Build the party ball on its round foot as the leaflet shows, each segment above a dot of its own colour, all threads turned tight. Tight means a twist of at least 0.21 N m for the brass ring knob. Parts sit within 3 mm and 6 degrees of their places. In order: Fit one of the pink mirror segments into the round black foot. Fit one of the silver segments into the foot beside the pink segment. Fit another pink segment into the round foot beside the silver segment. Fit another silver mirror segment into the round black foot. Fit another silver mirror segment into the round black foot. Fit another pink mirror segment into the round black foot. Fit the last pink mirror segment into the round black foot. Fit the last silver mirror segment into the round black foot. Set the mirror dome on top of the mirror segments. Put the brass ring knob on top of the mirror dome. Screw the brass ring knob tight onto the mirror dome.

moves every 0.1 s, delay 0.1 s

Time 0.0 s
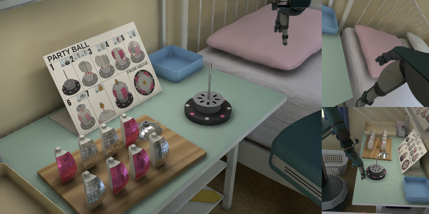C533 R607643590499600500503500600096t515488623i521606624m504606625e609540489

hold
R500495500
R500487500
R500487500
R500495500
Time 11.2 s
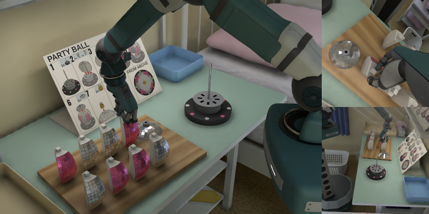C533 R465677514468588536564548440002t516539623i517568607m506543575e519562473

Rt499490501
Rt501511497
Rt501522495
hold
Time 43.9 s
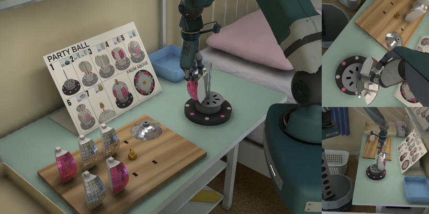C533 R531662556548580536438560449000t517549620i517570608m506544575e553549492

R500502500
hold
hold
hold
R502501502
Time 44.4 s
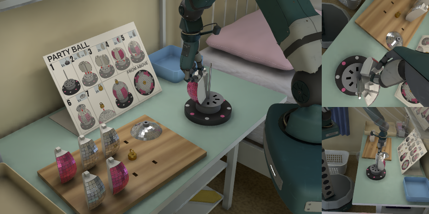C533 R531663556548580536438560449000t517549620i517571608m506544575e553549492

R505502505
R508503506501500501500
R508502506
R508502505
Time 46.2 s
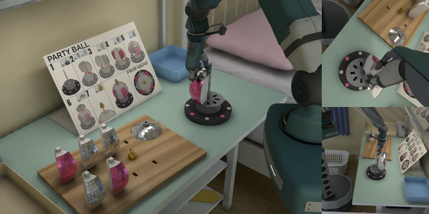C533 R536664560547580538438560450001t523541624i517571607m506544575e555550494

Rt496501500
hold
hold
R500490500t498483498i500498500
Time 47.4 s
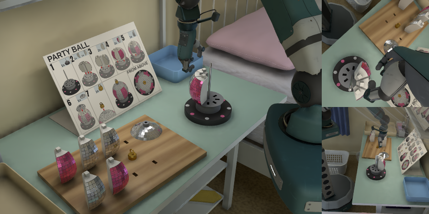C533 R525652553539580545450560437018t516523606i517569607m506544575e552544486

R450509463497470499500t501505499i501494498m500500497
R450509463497471499500t500501500i500498500m500500499
R450508464497471499500t501501500i500502500m500500501
R451509464497470499500i499503501
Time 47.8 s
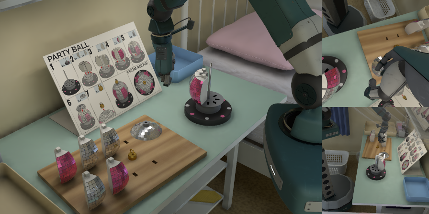C533 R503656538518582555483557420013t517526606i518565606m506544573e542544479

R451509464497470499500m500500501
R450508465497470499500
R451509465497471499500t499500500
R451509465497471499500
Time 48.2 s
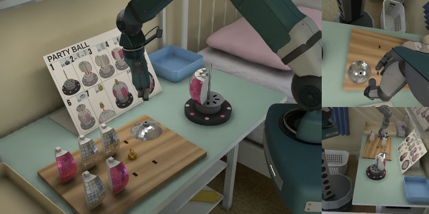C533 R480659522495584554521554418015t518525606i517568607m506543574e531549473

R451509465497471500500
R454512467497472500500
R460515471497476500500
R474518481498484500500
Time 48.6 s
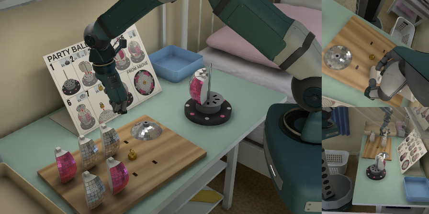C533 R459664507475587543554550432015t517526606i517568607m506543574e519557467

R488518491499492500500
R496512498
hold
hold
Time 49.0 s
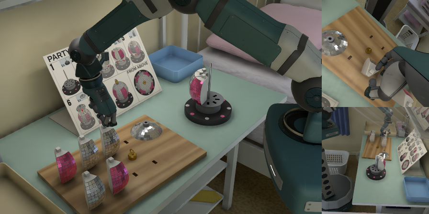C533 R451671501469588537564548440015t517526606i517568607m506543574e514564465

hold
Rt502513503
Rt502512504
Rt502513503
Rt501514501
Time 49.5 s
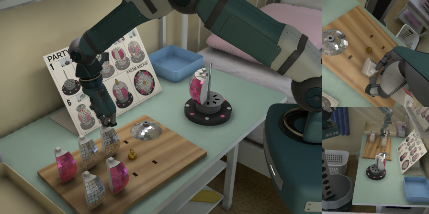C533 R451671501469587537564548440007t518534609i517568607m506543574e514564465

Rt500512501
Rt499508502
Rt499503503
Rt499500504
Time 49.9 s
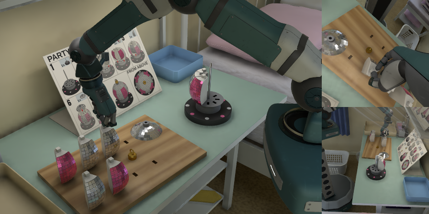C533 R451671501469587537564548440000t519547611i517568607m506543574e514564465

Rt499498504
Rt499498504
Rt499498504
Rt500498503
Rt500498503
R500503499500499500500t500498502
R500505499t499498502
R501506499t499498502
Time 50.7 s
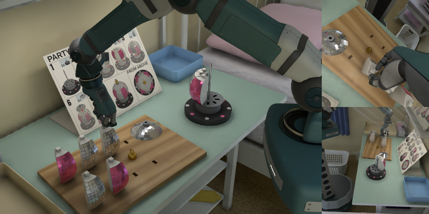C533 R451671501469587537564548440000t517543620i517568607m506543574e514564465

R501506500t499498502
R500506500
R500506500t500498501
R500506500t500498501
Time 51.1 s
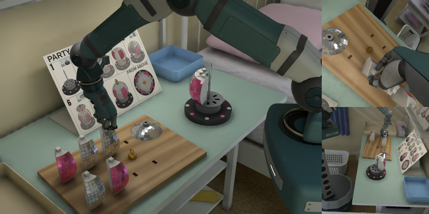C533 R451674501469588537564548440000t516541622i517568607m506543574e513565465

R500505500
R500503500
hold
hold
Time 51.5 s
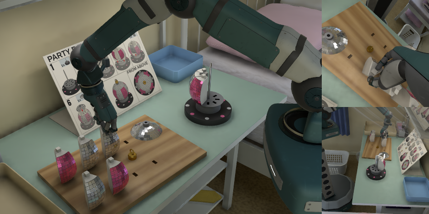C533 R451676501469587537564548440001t516539623i517568607m506543574e512566466

R500500500
Rt501484501
Rt499490501
Rt501512497
Rt502522495
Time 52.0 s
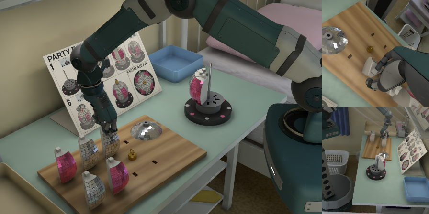C533 R451676501469587537564548440011t516530624i517568607m506543574e512566466

hold
hold
Rt501509496
Rt502511495
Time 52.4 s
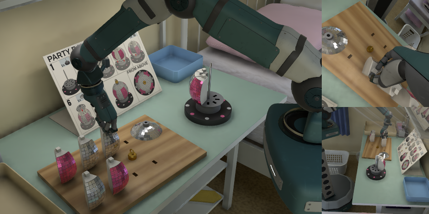C533 R451676501469587537564548440000t517547621i517569607m506543574e512566466

Ri500499500
Rt502511495
Rt502510495
Rt502509496
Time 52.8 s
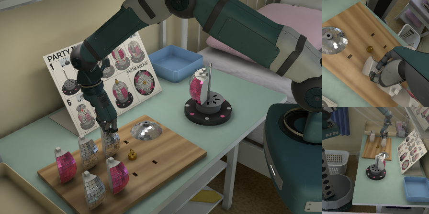C533 R451676501469588537564548440000t518550620i517571608m506543574e512566466

hold
hold
R500499500
R500497500
R502497498501500502500
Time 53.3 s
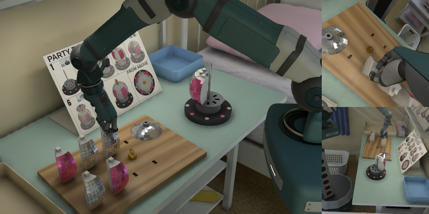C533 R451676501469588537564548440000t518551620i517572608m506543574e513566466

R504497496502500504500
R505496495502500505500
R506497495503500506500
R506497495503500506500
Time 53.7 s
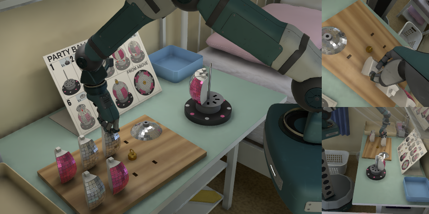C533 R452674499464585539561553442000t518551620i517572608m506543574e515562464

R506496494502500505500
R505494495502500504500
R503491497501500503500
R502485499
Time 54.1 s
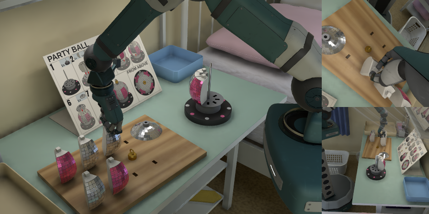C533 R454672497458580542557560444000t518551620i516572608m506543574e518555462

R503479500
R510474505500503500500
R521472511500508500500
R535476517500516500500
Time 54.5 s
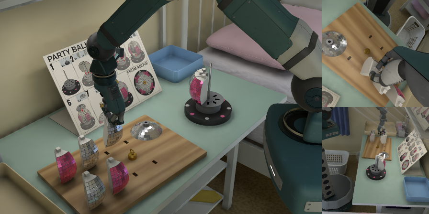C533 R457663498458580544555560442000t518551620i516572608m506543574e523550461

R544481522500525500500
R549489525500533500500
R551495526500539499500
R552499526499541499500
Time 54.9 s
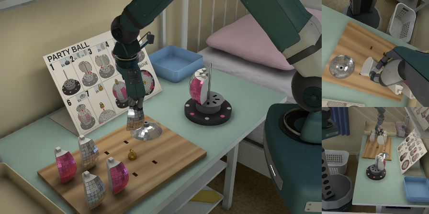C533 R477656508478580557528561426000t518551620i516572608m506543574e534541463

R553499526500542499500
R553499526500542500500
R552500525500541500500
R552500525500542500500
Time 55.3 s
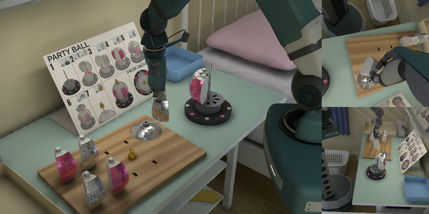C533 R501655519515580558480560423000t518551620i516572608m506543574e543537467

R552499525500542500500
R552499525500541500500
R552499525500541500500
R552500525500541500500
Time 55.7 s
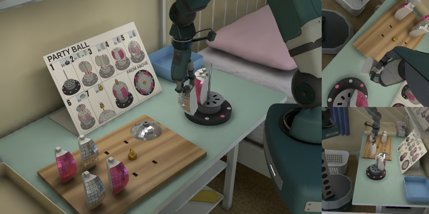C533 R525655529546580539439560449000t518551620i516572608m506543574e552535473

R552500525500541500500
R552499525500541500500
R552499524500541500500
R552500524500542500500
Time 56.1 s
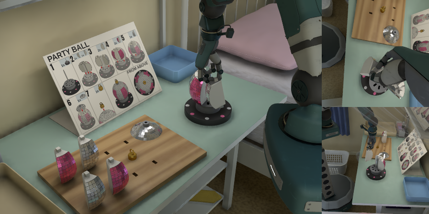C533 R548655538560580505420560493000t518551620i516572608m506543574e562536480

R550500525500542500500
R543500529500544500500
R531501533500546500500
R509502540500546500500
